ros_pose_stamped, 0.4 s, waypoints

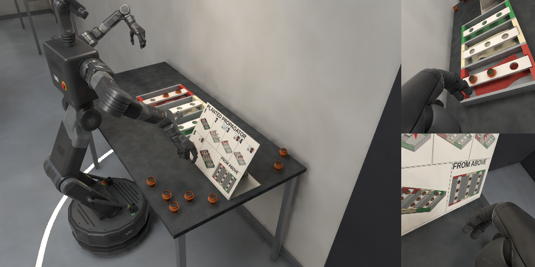R 208 -603 120, 0 1 -100, 33 -94 -1, 52, tips 15 13 125, 23 80 126, 6 80 125, -10 41 66, -22 40 59. L 522 295 333, -1 0 -100, -20 98 0, 72, tips 15 -3 124, 24 -90 126, 6 -90 125, -10 -40 66, -21 -39 60. Base. Camera -545 -1579 1157, 53 61 -59, 76 -65 1
right_pose: {position: {x: 0.2085, y: -0.6031, z: 0.1205}, orientation: {x: -0.986, y: -0.167, z: 0.001, w: 0.003}}
right_gripper: {position: 0.0523}
right_thumb: {thumb_x: 0.0152, thumb_y: 0.0129, thumb_z: 0.1245}
right_index: {index_x: 0.0233, index_y: 0.0805, index_z: 0.1256}
right_middle: {middle_x: 0.0059, middle_y: 0.0800, middle_z: 0.1252}
right_ring: {ring_x: -0.0097, ring_y: 0.0406, ring_z: 0.0657}
right_little: {little_x: -0.0218, little_y: 0.0396, little_z: 0.0590}
left_pose: {position: {x: 0.5219, y: 0.2952, z: 0.3333}, orientation: {x: 0.102, y: -0.995, z: 0.000, w: 0.003}}
left_gripper: {position: 0.0718}
left_thumb: {thumb_x: 0.0151, thumb_y: -0.0032, thumb_z: 0.1241}
left_index: {index_x: 0.0240, index_y: -0.0902, index_z: 0.1257}
left_middle: {middle_x: 0.0061, middle_y: -0.0898, middle_z: 0.1249}
left_ring: {ring_x: -0.0098, ring_y: -0.0399, ring_z: 0.0659}
left_little: {little_x: -0.0211, little_y: -0.0394, little_z: 0.0599}
base: {forward: 0.0000, left: 0.0000, turn_left: 0.000}

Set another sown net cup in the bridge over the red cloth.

right_pose: {position: {x: 0.1893, y: -0.7585, z: 0.1113}, orientation: {x: -0.993, y: -0.120, z: 0.002, w: -0.001}}
right_thumb: {thumb_x: 0.0153, thumb_y: 0.0130, thumb_z: 0.1245}
right_index: {index_x: 0.0232, index_y: 0.0806, index_z: 0.1256}
right_ring: {ring_x: -0.0097, ring_y: 0.0406, ring_z: 0.0656}
right_little: {little_x: -0.0217, little_y: 0.0396, little_z: 0.0591}
left_pose: {position: {x: 0.5218, y: 0.2950, z: 0.3335}, orientation: {x: 0.102, y: -0.995, z: -0.001, w: 0.003}}
left_gripper: {position: 0.0717}
left_thumb: {thumb_x: 0.0151, thumb_y: -0.0029, thumb_z: 0.1241}
left_index: {index_x: 0.0239, index_y: -0.0908, index_z: 0.1256}
left_middle: {middle_x: 0.0061, middle_y: -0.0904, middle_z: 0.1249}
left_ring: {ring_x: -0.0098, ring_y: -0.0399, ring_z: 0.0658}
left_little: {little_x: -0.0208, little_y: -0.0395, little_z: 0.0600}
base: {forward: -0.0001, left: 0.0000, turn_left: 0.000}
